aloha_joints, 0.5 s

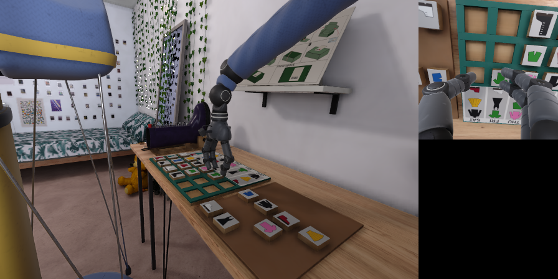R joints 76 49 -116 126 -65 -29 82, 474 -245 815, 1 0 -100, 16 99 0, 50, tips 0 -37 176, 15 36 177, -15 36 178. Torso joints 851. Camera -16 -719 1083, 66 71 -23, 74 -68 4
[1.322, 0.855, -2.019, 2.200, -1.127, -0.509, 1.435, 0.33, 0.000, -0.037, 0.176, 0.015, 0.036, 0.177, -0.015, 0.036, 0.178, 0.851]

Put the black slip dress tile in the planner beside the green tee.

[1.291, 1.118, -2.073, 2.305, -1.045, -0.587, 1.227, 0.34, 0.000, -0.037, 0.176, 0.015, 0.037, 0.178, -0.015, 0.036, 0.178, 0.852]
